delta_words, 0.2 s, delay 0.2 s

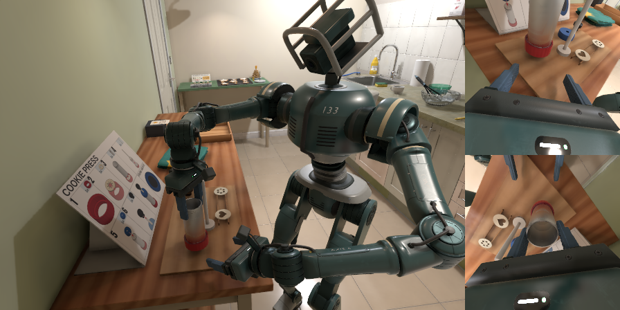R -130 422 555, 0 100 -1, -48 0 -88, 55. L -47 531 503, -67 42 62, 68 0 73, 90. Base. Camera 582, -2 44 90, 100 5 0

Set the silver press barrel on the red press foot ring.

R right 30 down 5 near 15 ccw 45 tipleft 1 close 10 L right 0 B500500500
